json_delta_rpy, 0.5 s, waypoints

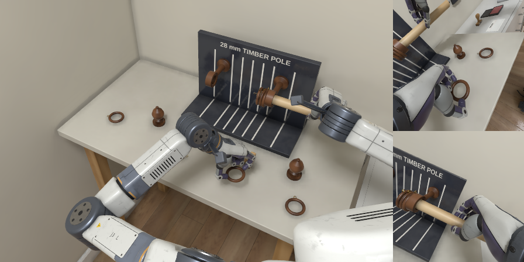R 675 118 186, 38 28 -88, 92 -9 37, 22, tips 15 28 124, 21 65 125, 4 65 125, -12 63 121, -27 63 109. L 476 275 58, -10 -12 -99, -75 66 -1, 32, tips 16 -15 109, 16 -78 108, 6 -45 63, -10 -42 56, -22 -42 51. Base. Camera -138 130 866, 65 28 -71, 38 -93 -2

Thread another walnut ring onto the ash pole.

{"right": {"position": {"x": 0.0, "y": -0.7, "z": 0.1}, "rotation": {"roll": 0.4, "pitch": -0.1, "yaw": 0.2}, "grip": 0.08, "thumb": {"thumb_x": 1.5, "thumb_y": 30.0, "thumb_z": -12.0}, "index": {"index_x": -1.0, "index_y": -14.1, "index_z": -5.0}, "middle": {"middle_x": 0.5, "middle_y": -8.1, "middle_z": -3.2}, "ring": {"ring_x": 0.5, "ring_y": -4.2, "ring_z": -1.8}, "little": {"little_x": 0.5, "little_y": -2.3, "little_z": -0.7}}, "left": {"position": {"x": 29.7, "y": 9.7, "z": 55.5}, "rotation": {"roll": -18.7, "pitch": 25.9, "yaw": 19.6}, "grip": 0.17, "thumb": {"thumb_x": 0.3, "thumb_y": -5.1, "thumb_z": -0.9}, "index": {"index_x": 0.2, "index_y": 4.1, "index_z": -0.4}, "middle": {"middle_x": 0.0, "middle_y": 0.0, "middle_z": -0.1}, "ring": {"ring_x": -0.1, "ring_y": -0.1, "ring_z": -0.2}, "little": {"little_x": 0.3, "little_y": -0.3, "little_z": -0.3}}}
